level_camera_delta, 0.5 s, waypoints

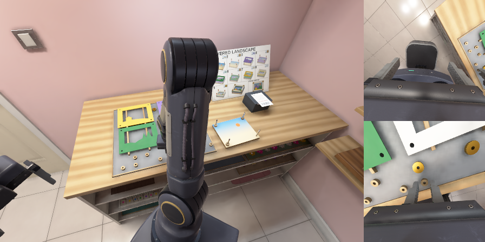R -47 655 387, 0 100 0, 100 0 1, 25. L -362 400 105, 0 100 0, 43 0 90, 110. Base. Head -64 48. Camera 692, 0 74 67, 100 0 0

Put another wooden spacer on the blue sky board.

R500516500499500500500 L500500500 B500500500 E501500
